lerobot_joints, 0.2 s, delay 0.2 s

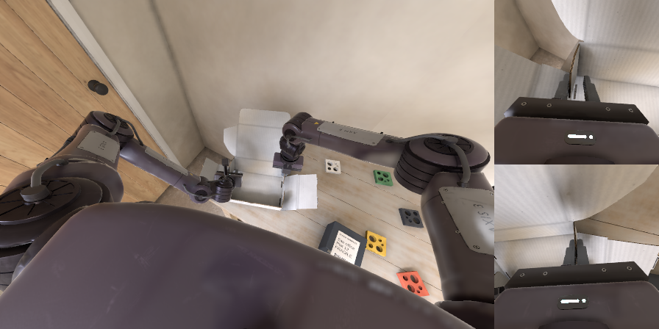R joints 81 6 -110 71 -69 -6 149, 492 -16 854, 3 -6 -100, 13 -99 6, 2. L joints 61 48 -129 110 31 -67 98, 438 212 816, 71 16 -68, 22 -97 0, 26. Torso joints 806. Base. Camera 120 25 1500, 48 17 -86, 34 -94 0
{"right_j1.pos": 80.6, "right_j2.pos": 6.0, "right_j3.pos": -110.1, "right_j4.pos": 71.1, "right_j5.pos": -69.4, "right_j6.pos": -5.5, "right_j7.pos": 148.8, "right_grip.pos": 2, "left_j1.pos": 60.6, "left_j2.pos": 48.4, "left_j3.pos": -129.1, "left_j4.pos": 109.7, "left_j5.pos": 30.6, "left_j6.pos": -67.3, "left_j7.pos": 98.1, "left_grip.pos": 24, "t1.pos": 805.6, "forward.pos": 0.0, "left.pos": 0.0, "turn_left.pos": 0.0}

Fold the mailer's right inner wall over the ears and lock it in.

{"right_j1.pos": 80.9, "right_j2.pos": 13.8, "right_j3.pos": -115.5, "right_j4.pos": 85.7, "right_j5.pos": -53.8, "right_j6.pos": -21.9, "right_j7.pos": 148.4, "right_grip.pos": 0, "left_j1.pos": 59.6, "left_j2.pos": 48.7, "left_j3.pos": -130.0, "left_j4.pos": 109.9, "left_j5.pos": 35.9, "left_j6.pos": -66.4, "left_j7.pos": 93.3, "left_grip.pos": 24, "t1.pos": 804.4, "forward.pos": 0.0, "left.pos": 0.2, "turn_left.pos": 0.0}
